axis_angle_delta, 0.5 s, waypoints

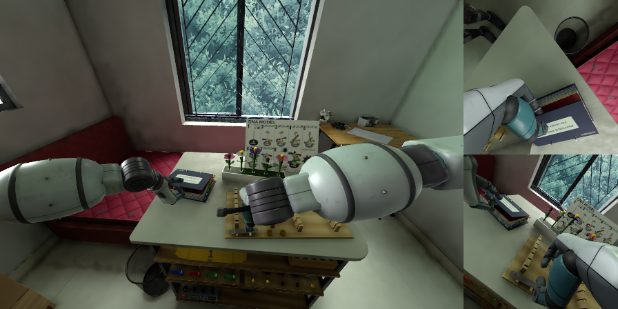R 579 -54 100, 0 0 -100, 100 1 0, 11, tips 24 36 133, 26 80 136, 9 54 93. L 773 232 79, 90 -28 -34, 40 16 90, 4, tips 22 -43 153, 24 -78 155, 9 -55 90. Base. Head 0 32. Camera 243 0 572, 85 0 -53, 0 -100 0

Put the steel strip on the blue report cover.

right position: 0.0 0.0 0.0; gripper: 1.1; thumb: 0.0 0.0 0.1; index: 0.0 0.0 0.0; middle: 0.0 0.0 0.0
left position: -2.2 0.5 -0.4; rotation: 0.26 0.97 0.00 10.6; gripper: 0.0; thumb: 0.0 -0.1 0.0; index: 0.0 0.4 0.0; middle: 0.0 0.1 0.2
head: -0.1 0.2
